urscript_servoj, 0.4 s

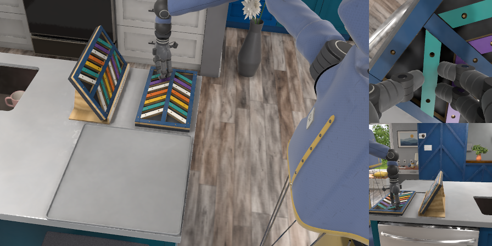R joints 104 69 -126 80 -68 9 -25, 706 -752 965, 0 1 -100, -59 81 0, 14, tips 0 -20 176, 15 17 177, -15 17 177. Torso joints 842. Base. Camera 483 885 2149, 4 -74 -67, -99 -11 6
servoj([1.8131, 1.1992, -2.2063, 1.3907, -1.1782, 0.1556, -0.4384])
rq_move(231)
set_thumb([0.000, -0.020, 0.176])
set_index([0.015, 0.017, 0.177])
set_middle([-0.015, 0.017, 0.177])
set_torso([0.842])
set_base([0.000, 0.000, 0.0000])

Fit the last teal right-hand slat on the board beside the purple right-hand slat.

servoj([1.8135, 1.2005, -2.2061, 1.3937, -1.1768, 0.1532, -0.4372])
rq_move(232)
set_index([0.015, 0.018, 0.178])
set_middle([-0.015, 0.018, 0.178])
set_base([0.000, 0.000, -0.0002])
